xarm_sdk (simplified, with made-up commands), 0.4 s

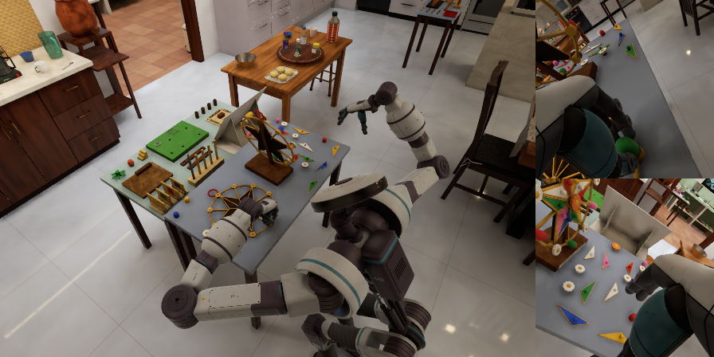R 442 -626 1090, 0 0 -100, 100 0 0, 119, tips 21 -14 152, 30 130 154, 6 130 155. L 530 -41 844, 0 -7 -100, -21 97 -6, 17, tips 21 -39 153, 34 -77 154, 9 -77 154. Base. Camera -61 690 2085, 44 -54 -71, -79 -62 -2
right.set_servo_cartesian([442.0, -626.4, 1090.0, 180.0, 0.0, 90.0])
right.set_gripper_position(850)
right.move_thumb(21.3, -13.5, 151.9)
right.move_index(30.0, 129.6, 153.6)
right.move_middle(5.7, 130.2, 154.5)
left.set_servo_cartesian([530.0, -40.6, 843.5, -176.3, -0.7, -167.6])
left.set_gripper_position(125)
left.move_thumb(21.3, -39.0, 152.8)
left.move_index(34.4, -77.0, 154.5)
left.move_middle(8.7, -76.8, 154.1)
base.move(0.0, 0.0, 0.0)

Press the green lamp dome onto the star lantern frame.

right.set_servo_cartesian([442.1, -626.2, 1090.1, 180.0, 0.0, 90.0])
left.set_servo_cartesian([530.1, -40.4, 832.4, -176.4, -0.7, -167.6])
left.set_gripper_position(20)
left.move_thumb(23.5, -64.4, 144.3)
left.move_index(31.6, -63.9, 150.5)
left.move_middle(7.8, -64.1, 148.3)
base.move(0.0, 0.1, 0.0)
